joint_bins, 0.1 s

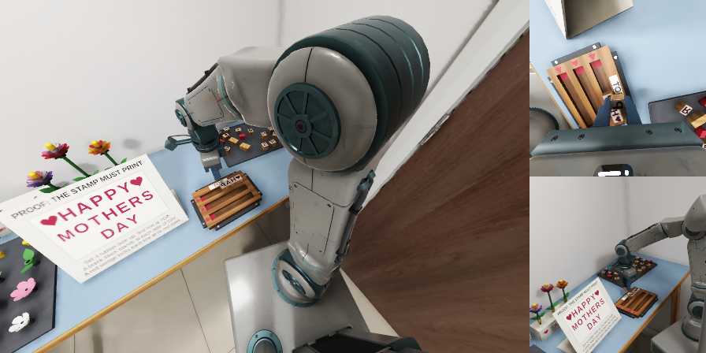R joints -28 3 0 118 0 58 -66, 395 177 79, 0 0 -100, 100 5 0, 23. Torso joints 326. Camera -5 129 530, 59 -18 -79, -28 -96 0

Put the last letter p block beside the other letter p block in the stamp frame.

127 126 130 132 128 125 118 0 128
